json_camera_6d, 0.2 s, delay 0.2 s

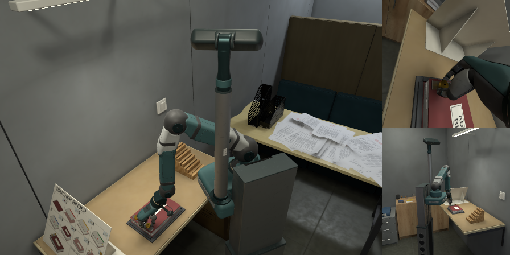R -211 474 1348, 1 80 60, -96 18 -22, 11, tips 15 27 124, 16 62 125, 6 44 73. Base. Camera 1188, -4 -84 -54
{"arm": {"position": [-0.211, 0.474, 1.348], "rotation": [0.280, 0.577, -0.767, -0.960, 0.179, -0.216], "gripper": 0.011, "thumb": [0.015, 0.027, 0.124], "index": [0.016, 0.062, 0.125], "middle": [0.006, 0.044, 0.073]}, "base": [0.000, 0.000, 0.000]}

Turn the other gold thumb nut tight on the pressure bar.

{"arm": {"position": [-0.210, 0.474, 1.348], "rotation": [0.248, 0.566, -0.786, -0.969, 0.156, -0.194], "gripper": 0.017, "thumb": [0.015, 0.021, 0.124], "index": [0.015, 0.066, 0.126], "middle": [0.006, 0.044, 0.074]}, "base": [0.000, 0.000, 0.000]}
